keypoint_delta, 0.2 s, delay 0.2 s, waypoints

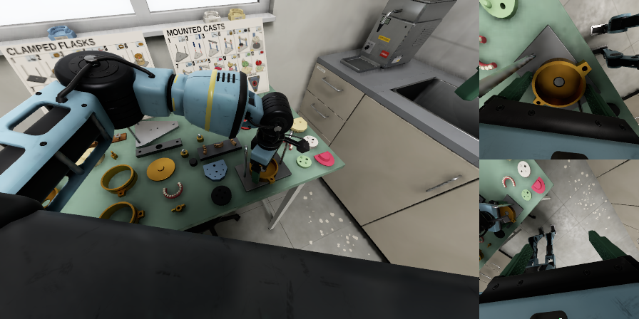R 347 107 179, 0 100 0, 99 0 -14, 110. L 78 430 284, 1 100 0, -53 1 -85, 101. Base. Head 8 54. Camera 1340, 0 81 59, 100 0 0

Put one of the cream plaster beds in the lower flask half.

R500499500500501500499501500 L500480499500501502500500502 B500500500 E499500
